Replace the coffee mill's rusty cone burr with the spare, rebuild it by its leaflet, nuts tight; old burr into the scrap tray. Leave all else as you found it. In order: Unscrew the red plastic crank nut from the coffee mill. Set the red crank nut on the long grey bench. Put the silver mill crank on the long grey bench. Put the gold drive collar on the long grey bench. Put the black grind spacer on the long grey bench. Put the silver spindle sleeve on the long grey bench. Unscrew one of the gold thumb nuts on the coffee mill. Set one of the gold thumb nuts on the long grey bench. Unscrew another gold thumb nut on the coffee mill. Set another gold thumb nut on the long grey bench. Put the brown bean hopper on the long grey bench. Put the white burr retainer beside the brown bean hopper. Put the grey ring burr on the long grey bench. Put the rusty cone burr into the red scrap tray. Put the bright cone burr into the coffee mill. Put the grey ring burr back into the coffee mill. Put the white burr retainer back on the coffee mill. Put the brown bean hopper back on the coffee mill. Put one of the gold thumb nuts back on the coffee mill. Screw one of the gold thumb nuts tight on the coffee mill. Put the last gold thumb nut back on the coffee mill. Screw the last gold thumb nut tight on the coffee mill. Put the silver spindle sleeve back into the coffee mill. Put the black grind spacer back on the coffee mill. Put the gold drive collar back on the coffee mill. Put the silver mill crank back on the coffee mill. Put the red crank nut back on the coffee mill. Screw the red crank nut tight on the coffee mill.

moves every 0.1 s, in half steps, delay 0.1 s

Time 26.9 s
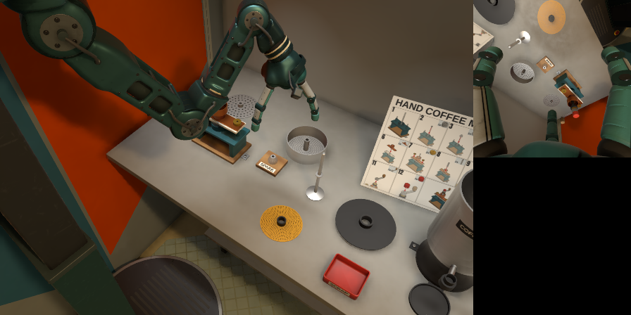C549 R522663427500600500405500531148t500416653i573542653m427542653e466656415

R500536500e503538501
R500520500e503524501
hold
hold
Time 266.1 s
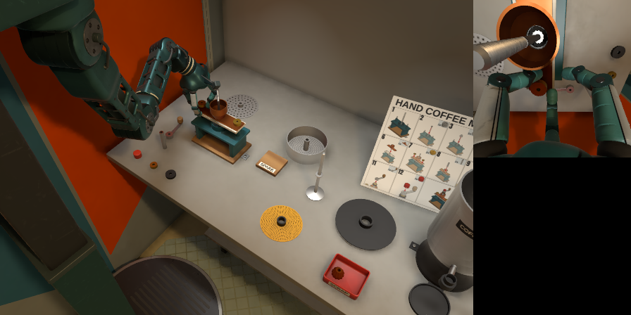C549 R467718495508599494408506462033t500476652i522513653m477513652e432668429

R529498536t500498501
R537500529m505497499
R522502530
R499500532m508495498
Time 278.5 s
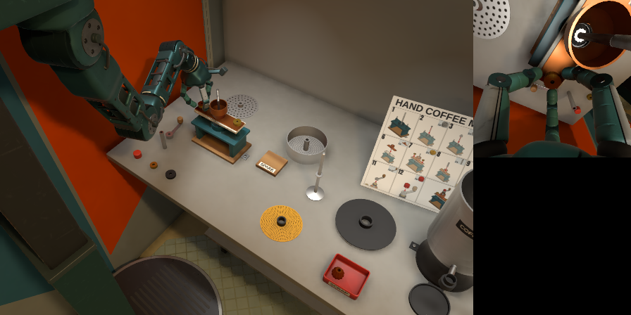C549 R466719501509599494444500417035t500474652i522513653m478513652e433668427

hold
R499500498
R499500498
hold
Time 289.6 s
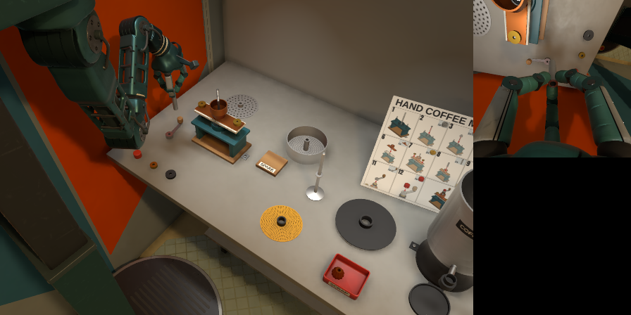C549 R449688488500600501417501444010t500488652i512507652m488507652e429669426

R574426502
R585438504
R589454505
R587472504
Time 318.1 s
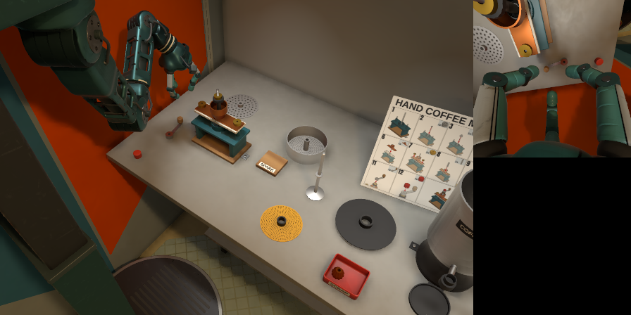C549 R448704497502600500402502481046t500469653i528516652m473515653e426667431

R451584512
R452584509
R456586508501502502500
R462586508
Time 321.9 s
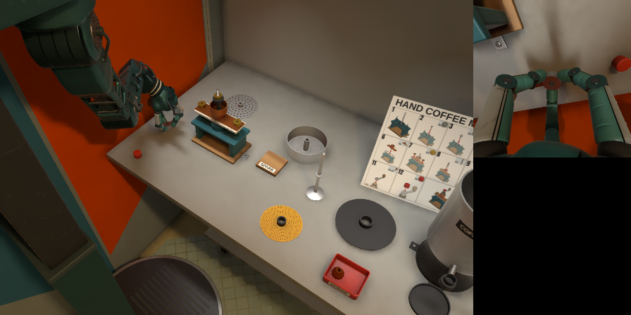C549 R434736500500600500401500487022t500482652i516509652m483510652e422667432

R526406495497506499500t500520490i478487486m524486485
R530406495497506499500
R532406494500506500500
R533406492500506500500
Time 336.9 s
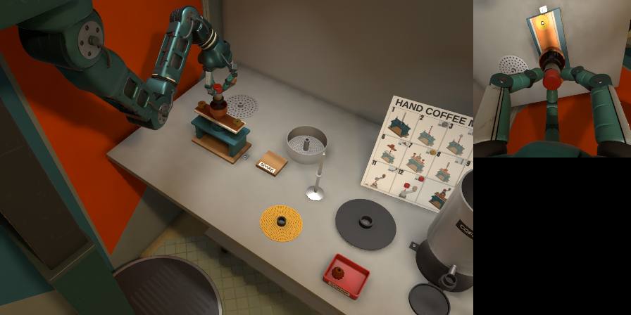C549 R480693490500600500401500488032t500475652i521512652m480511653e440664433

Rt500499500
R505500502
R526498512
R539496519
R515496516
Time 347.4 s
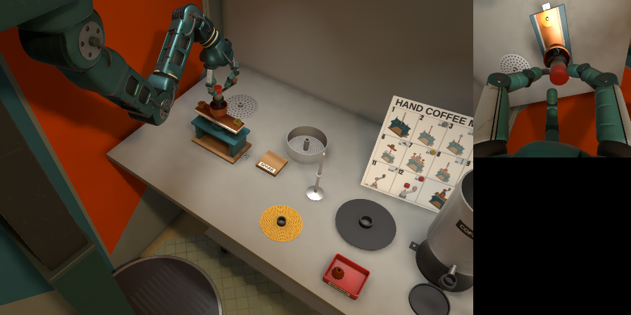C549 R479694495500600500401500488039t500474652i528516654m478513652e440663437

R482502475
R504500464i499500500
R509500456t500501500i501501501
R497500448
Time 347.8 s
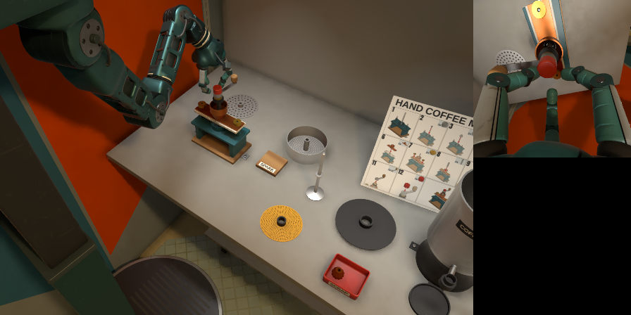C549 R477694492501600501401501487037t500469654i521512652m478513652e438666432

R504500454t500508498
R520500469t500510498
R528500496t500504499
R526502522t500499500
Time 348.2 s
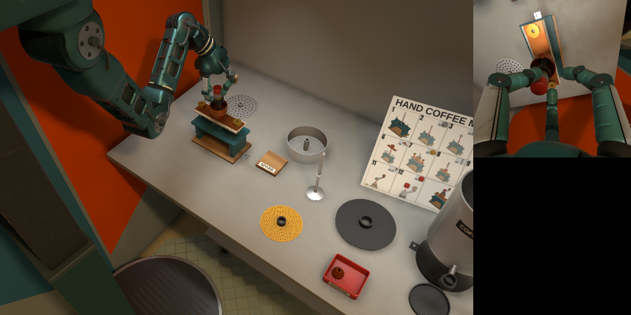C549 R480694483500600501401500488034t500476652i522513652m477513653e439667428

R535500530
R550500524
R541500525m506496498
R518502532m509495497
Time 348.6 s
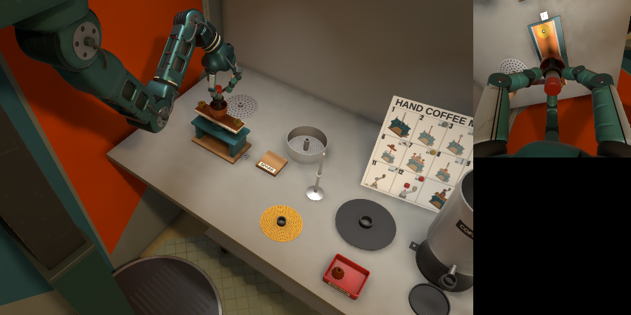C549 R486694489500600500401500488039t500474652i522513652m472516654e443664433

R489498528
R465498515m501499500
R457500516
R453500528
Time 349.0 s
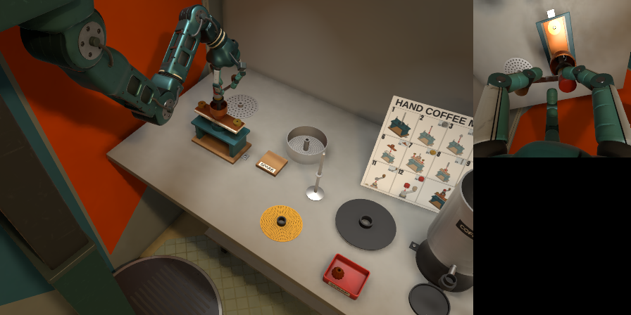C549 R485694492501600499401501488036t500474652i525514653m479512652e442663435

R451500523m499500500
R456500502i491495497
R479500478
R506500464i499499499
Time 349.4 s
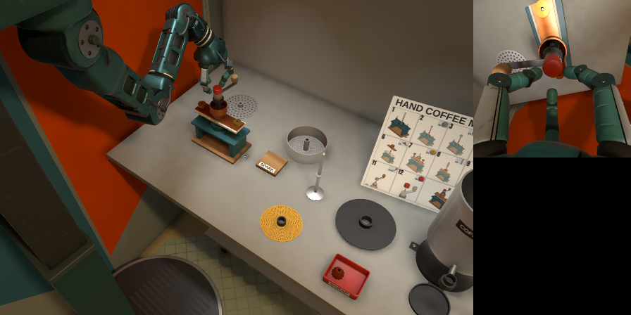C549 R475694494501600500401501488035t500474652i522513652m478513652e438664434

R513500455
R506500442i501501501
R514502452
R525500486t500509498
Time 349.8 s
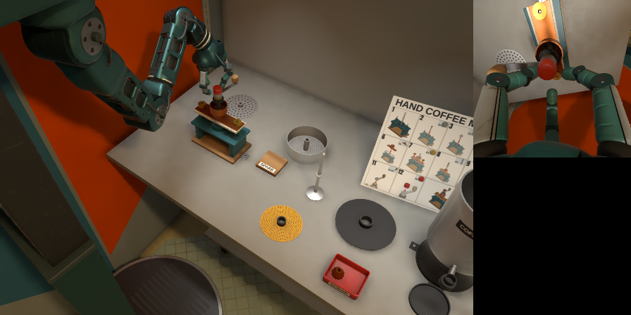C549 R477694489501600501401501487040t500467654i522513652m478513652e438666430

R523498515498476501500t500508498
R511502517498438501500t500502500
R500504513500418500500t500499500
R501502504502416499500
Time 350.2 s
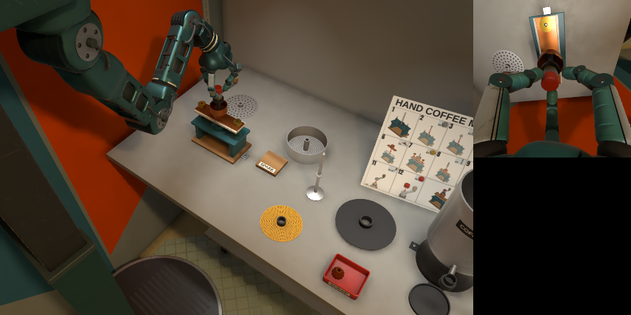C549 R481694490500600499409499459035t500476652i523513653m477513652e440667428

R501498497502440499500
R500496496502474499500
hold
hold
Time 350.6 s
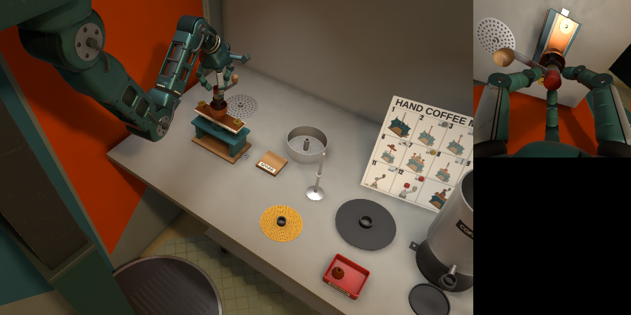C549 R481694490500600500430500429035t500474652i523513653m477513652e441667426

hold
hold
R501500497t500503500i496498500m503498500
Rt500505500i495497500m504498500
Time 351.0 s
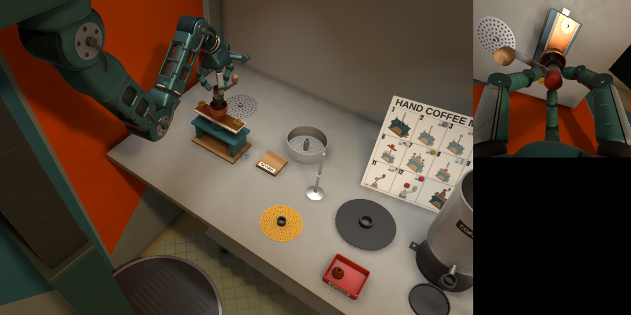C549 R481694490500600500429500429035t500474652i523513653m478513652e441667426

Ri495497500m504498500
Rt500505500i495497500m504498500
Rt500505500i495497500m504498500
Rt500502499i496498498m503498499
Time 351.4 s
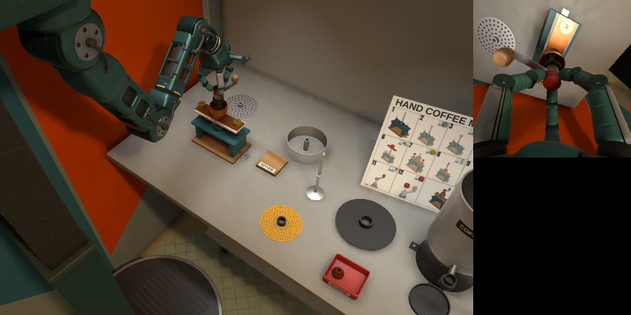C549 R481694490500600500429500429025t500480653i518510653m481511653e441667426

Rt500515492i478487486m521488488
Rt500528482i464479470m535480472
R500500500500506500500t500534476i458476460m541476461
R500498500500526500500t500529482i464479470m535480471
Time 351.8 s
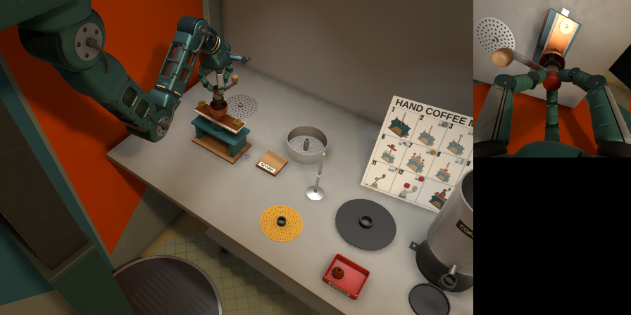C549 R481695490500600500428500431020t500482651i516509652m484510651e441668426

R500496500500544500500t500525485i467481475m532482476
R500496500500552500500t500528482i464479470m535480471
R500498500500554500500t500531479i461477464m539478466
R500498500499554498500t500533477i459476461m540477463
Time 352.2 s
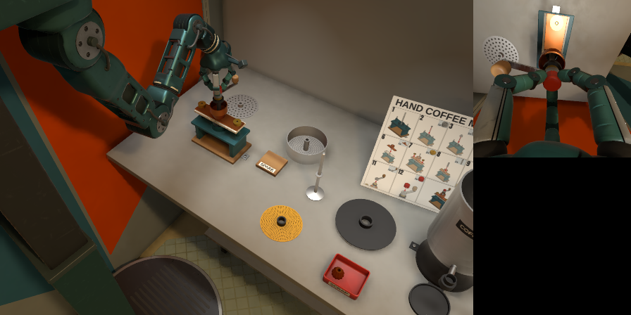C549 R481695490500600500408500460020t500482651i516509652m483510651e440666429

R498496501499554498500
R500496500500554500500
R500496500500554500500
R498496501500554500500
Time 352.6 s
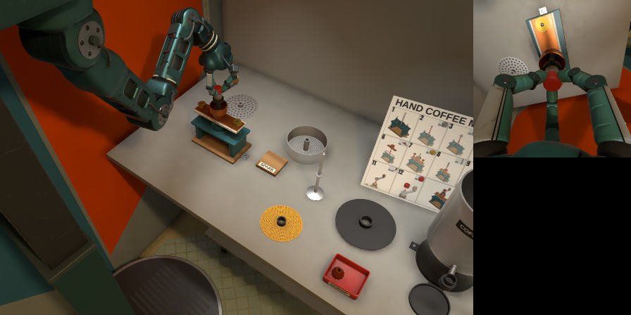C549 R481695490500600500400500498020t500482651i516509652m483510651e440664434

R500496500500554500500
R500496500500554500500
R500496500500550500500
R500496500500530500500
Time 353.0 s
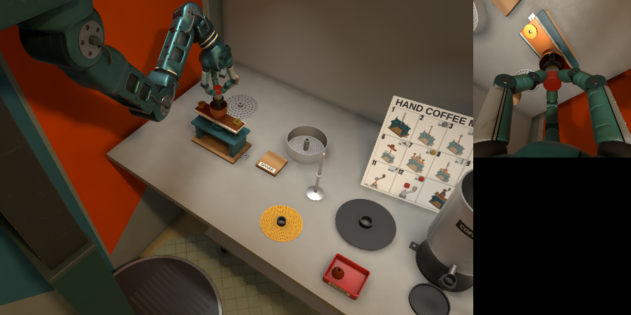C549 R481695490500600500406500534020t500482651i516509652m483510651e441661439

R500496500500512500500
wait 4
R498494501
hold
hold
Rt500523487i470483478m530483479
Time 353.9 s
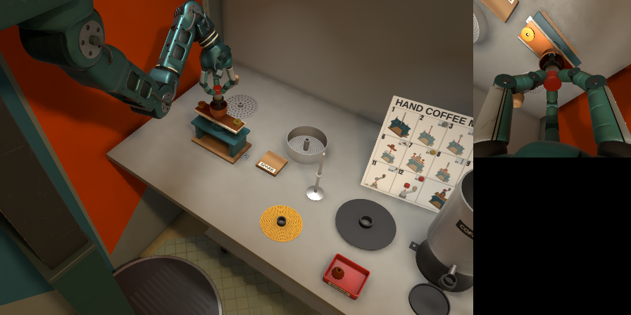C549 R481695490500600500407500537020t500482651i516509652m483510651e442661439

Rt500506498i492495497m508495497
Rt500499500i501500500m499500500
Rt500499500
Rt500499499i500500499m499501499
Rt500499499i501500499m499501499
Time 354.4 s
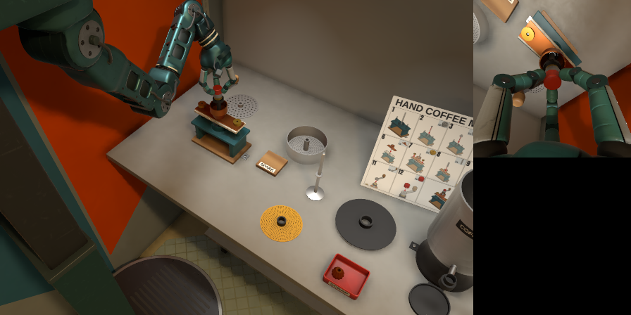C549 R481694490500600500408500538026t500479652i519511653m482511652e442660440

Rt500494499i506504499m494503500
Rt500485500i513507499m489506500
Rt500482501i515509500m486508501
Rt500485501i514508501m486508501
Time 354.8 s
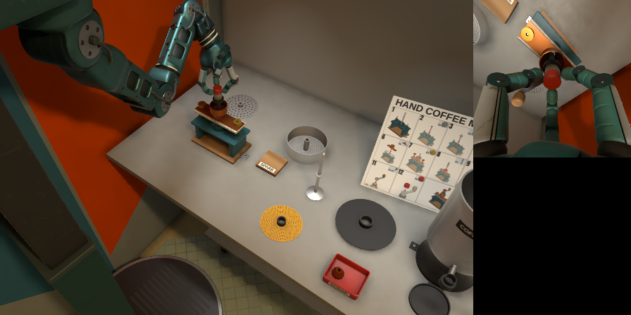C549 R481694490500600500408500539045t500468651i527515652m474515652e442660440

hold
Ri504502500m495503500
hold
hold
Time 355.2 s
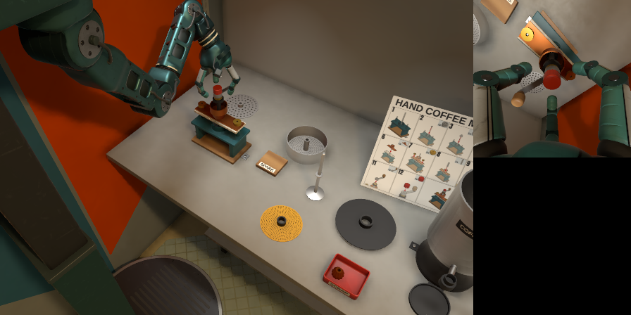C549 R481694490500600500408500539069t500457652i537522652m463522653e442660440

R500496500500496500500
R500484500500482500500
R499472498500468500500
R500470496500464500500
R504472492500462500500
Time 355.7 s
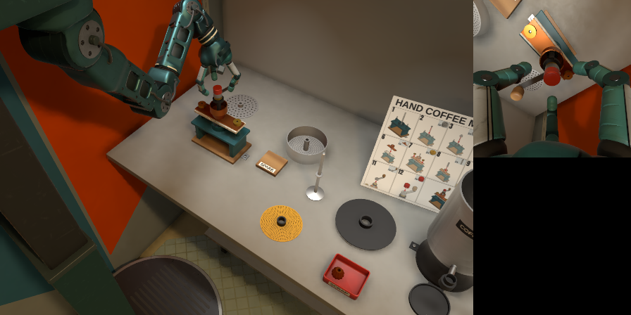C549 R481690490500600500403500524070t500457652i537522652m462522653e442661439

R505474485500464500500
R508476469500470500500
R517482438500478500500
R525488412500484500500
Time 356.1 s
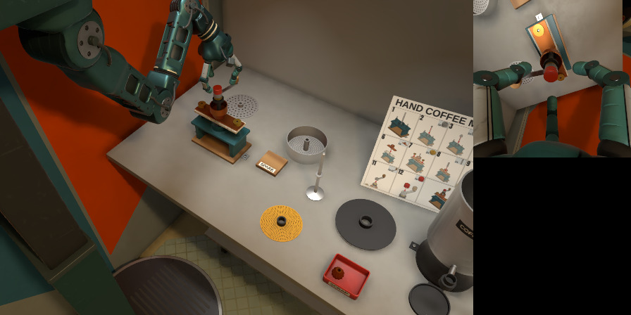C549 R482684484500600500400500499070t500457652i537522652m462522653e442664433

R529492400500486500500
R528496398500488500500
R527498402500490500500
R525498412498490501500
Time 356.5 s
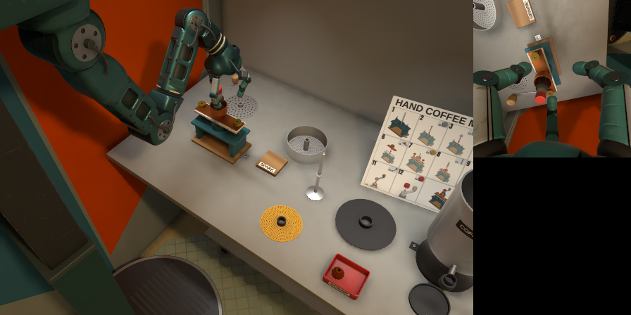C549 R488683463500600501401500489070t500457652i537522652m462522653e442669419

R520498428498490501500
R515498448
R507500474499498498500
R502500493
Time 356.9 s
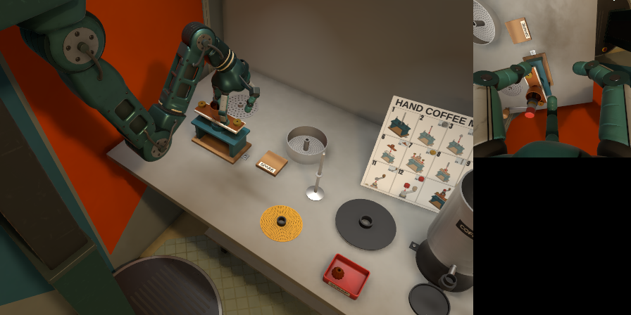C549 R493682449500600500401500483070t500457652i537522652m462522653e442671413

hold
hold
hold
hold
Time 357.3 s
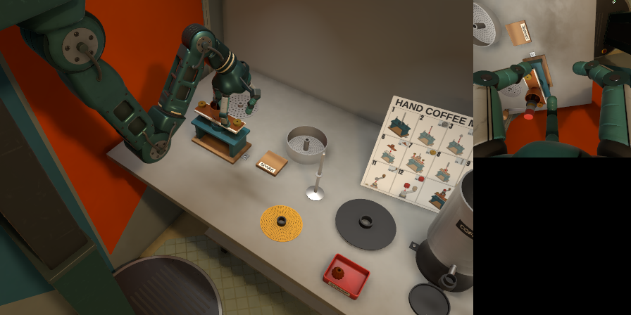C549 R493682449501600500401501483070t500457652i537522652m462522653e442671413

R502502499
R502504499
hold
hold
hold
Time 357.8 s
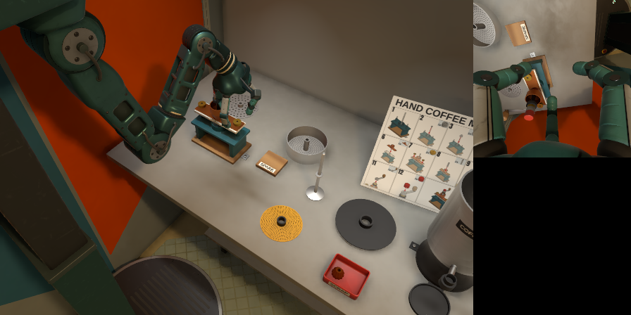C549 R493683448501600500401501483070t500457652i537522652m462522653e441671412

hold
hold
hold
hold
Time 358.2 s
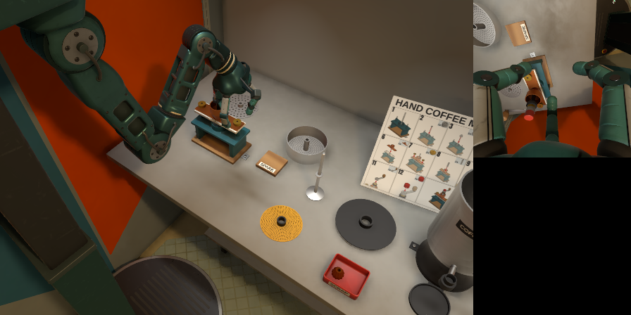C549 R493683448501600500401501483070t500457652i537522652m462522653e441671412

hold
hold
